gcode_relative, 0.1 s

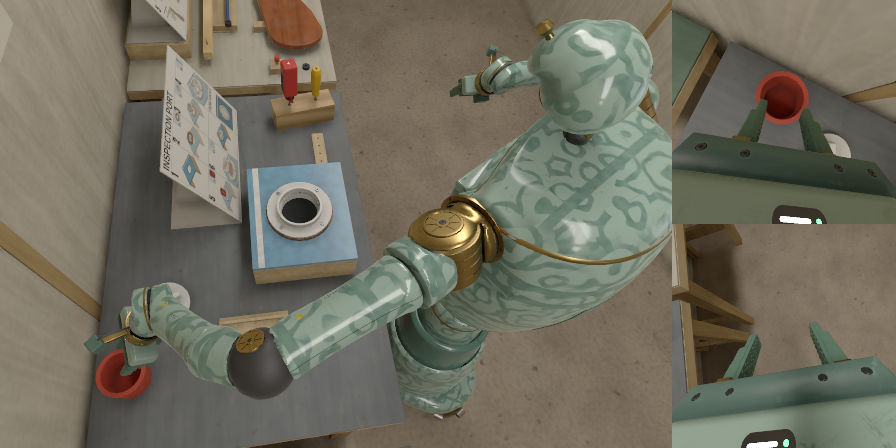R 433 -381 168, 51 -28 -82, -49 -87 -1, 68. L 330 747 147, 12 51 -85, 96 -28 -3, 46. Base. Camera -58 591 1091, 35 -36 -87, -62 -78 7

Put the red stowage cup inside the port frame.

T2 G91 G1 X2.5 Y7.6 Z-11.2
